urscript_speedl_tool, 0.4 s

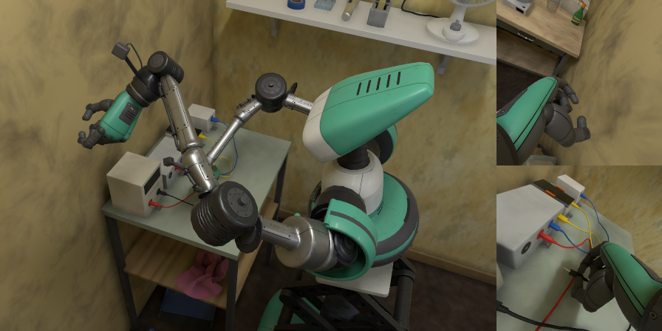R -97 1066 1045, -15 98 14, 32 -8 94, 0, tips 18 36 106, 18 56 108, 6 45 63, -10 43 56, -22 42 51. L -318 608 755, -86 46 24, 5 -39 92, 14, tips 17 -27 107, 17 -67 108, 6 -44 74, -10 -40 66, -22 -39 60. Base. Camera 1901, 4 68 73, 100 -6 0

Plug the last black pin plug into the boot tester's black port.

speedl(in_tool([0.012, -0.002, 0.002, 0.00, 0.00, 0.00]), a=5) # right
rq_move(255) # right
set_thumb([0.000, 0.000, 0.000]) # right
set_index([0.000, 0.000, 0.000]) # right
set_middle([0.000, 0.000, 0.003]) # right
set_ring([0.000, 0.000, 0.000]) # right
set_little([0.000, 0.000, 0.000]) # right
speedl(in_tool([0.000, 0.000, 0.000, 0.00, 0.00, 0.00]), a=5) # left
rq_move(218) # left
set_thumb([0.000, 0.000, 0.000]) # left
set_index([0.000, 0.000, 0.000]) # left
set_middle([0.000, 0.000, 0.000]) # left
set_ring([0.000, 0.000, 0.000]) # left
set_little([0.000, 0.000, 0.000]) # left
set_base([0.000, 0.000, 0.000])
